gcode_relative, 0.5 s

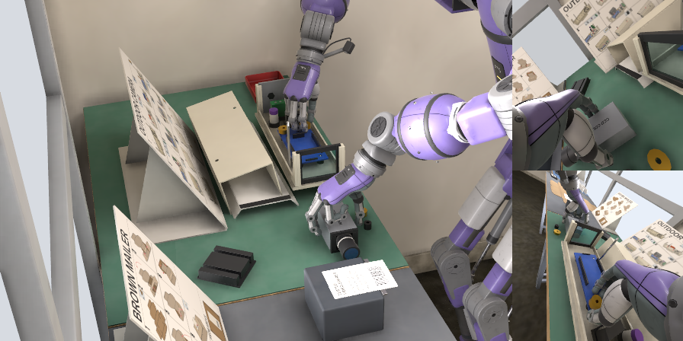R 453 -139 36, -1 -1 -100, 68 73 -1, 30, tips 15 24 125, 24 69 125, 6 69 125, -10 40 65. L 493 211 -6, 0 2 -100, -100 3 0, 71, tips 15 -4 125, 24 -89 126, 6 -90 125, -10 -40 66. Base. Camera 908 1471 959, -17 -83 -53, -97 24 -6

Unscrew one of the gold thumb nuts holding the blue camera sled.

T1 G91 G1 X0.3 Y0.4 Z0.7 A0.2 B-0.4 C-49.9 S30.2
T2 G91 G1 X0.0 Y0.0 Z0.0 A0.0 B0.0 C0.0 S70.5
